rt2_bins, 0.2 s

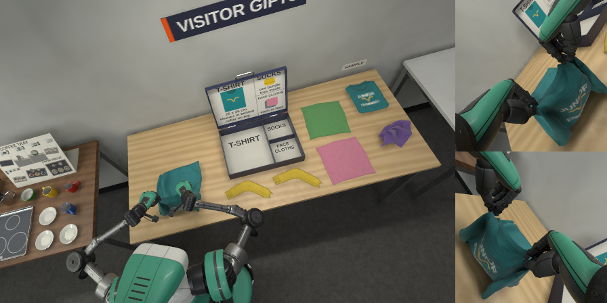R 515 -84 984, 19 1 -98, 89 41 18, 0, tips 15 39 124, 22 52 126, 3 52 126, -12 47 122, -27 48 109. L 511 70 986, 20 -2 -98, -88 43 -19, 0, tips 14 -43 124, 23 -54 127, 4 -46 124, -12 -47 122, -28 -49 110. Base. Camera -22 -414 2270, 48 4 -87, -21 -97 -16

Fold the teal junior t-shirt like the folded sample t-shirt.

0 120 128 115 129 133 128 255 128 128 128 128 128 128 128 128 128 128 128 128 128 128 128 121 128 115 128 133 128 255 128 128 128 128 128 128 128 128 128 128 128 128 128 128 128 128 128 128
